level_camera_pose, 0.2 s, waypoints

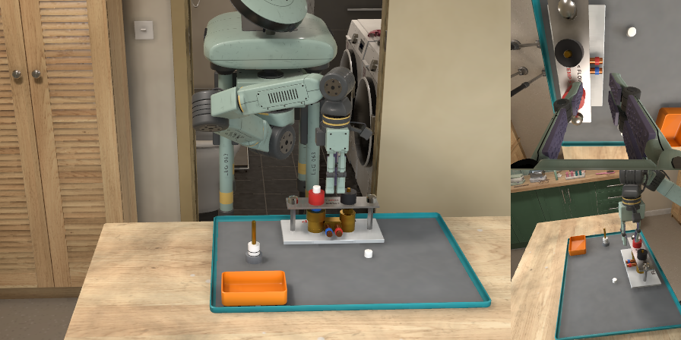R 188 715 1649, 1 100 -1, 3 -1 -100, 36. Base. Camera 879, 0 38 92, 100 0 0
R547679662501600499503499400036 B500500500

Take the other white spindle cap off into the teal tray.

R540677669500600500503500400036
